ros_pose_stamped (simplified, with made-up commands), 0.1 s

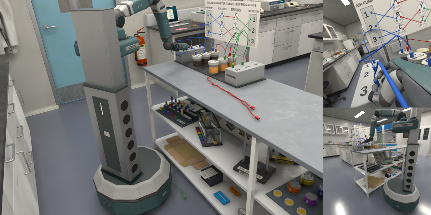R 730 -28 915, 72 50 -48, 58 -82 2, 9, tips 18 30 107, 18 64 108, 6 43 74. Base. Camera -1047 -1131 1437, 71 55 -44, 58 -81 -8
pose: {position: {x: 0.7298, y: -0.0278, z: 0.9148}, orientation: {x: -0.818, y: -0.265, z: -0.488, w: 0.149}}
gripper: {position: 0.0093}
thumb: {thumb_x: 0.0175, thumb_y: 0.0295, thumb_z: 0.1065}
index: {index_x: 0.0175, index_y: 0.0644, index_z: 0.1083}
middle: {middle_x: 0.0063, middle_y: 0.0431, middle_z: 0.0744}
base: {forward: 0.0000, left: 0.0000, turn_left: 0.000}

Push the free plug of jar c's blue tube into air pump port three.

pose: {position: {x: 0.7308, y: -0.0275, z: 0.9137}, orientation: {x: -0.818, y: -0.265, z: -0.488, w: 0.149}}
gripper: {position: 0.0090}
thumb: {thumb_x: 0.0173, thumb_y: 0.0297, thumb_z: 0.1064}
index: {index_x: 0.0175, index_y: 0.0643, index_z: 0.1073}
middle: {middle_x: 0.0063, middle_y: 0.0432, middle_z: 0.0746}
